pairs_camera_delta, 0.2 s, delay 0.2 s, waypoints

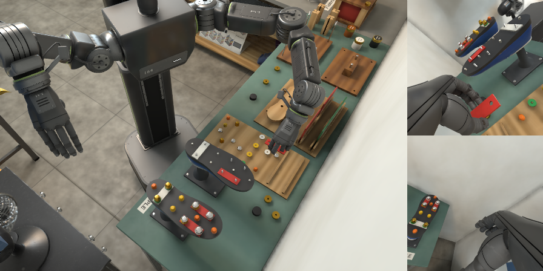R -293 -5 645, -2 55 83, 52 71 -46, 81, tips 13 -10 103, 18 89 104, 3 90 105, -11 90 102, -24 88 86. L 236 35 962, -1 55 83, 59 -67 45, 20, tips 13 -21 105, 21 -54 105, 6 -54 105, -8 -35 52, -18 -34 47. Base. Camera 1015, 2 -55 -83

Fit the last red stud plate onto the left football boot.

R: position x=+0 y=+0 z=+0 rotation rx=-0.1 ry=+0.0 rz=+0.0 | L: position x=-89 y=+10 z=-57 rotation rx=-0.2 ry=-0.2 rz=+0.1 grip=-14 thumb thumb_x=+1 thumb_y=-5 thumb_z=-1 index index_x=+0 index_y=+3 index_z=-1 middle middle_x=+0 middle_y=+2 middle_z=-1 ring ring_x=+0 ring_y=+1 ring_z=+1 little little_x=+0 little_y=+1 little_z=+0 | base forward=+0 left=+0 turn_left=+0.0
